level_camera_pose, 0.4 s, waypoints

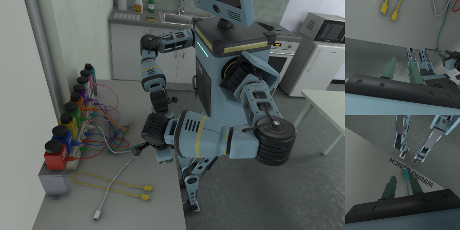R 57 736 859, 24 93 27, 77 -1 -64, 34. L 59 598 521, 26 91 33, -21 -29 94, 34. Base. Camera 798, 8 62 78, 99 -13 0
R514684465524593527577499436034 L515650380526591533479471594034 B500500500

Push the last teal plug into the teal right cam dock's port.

R517696464524594526572501430034
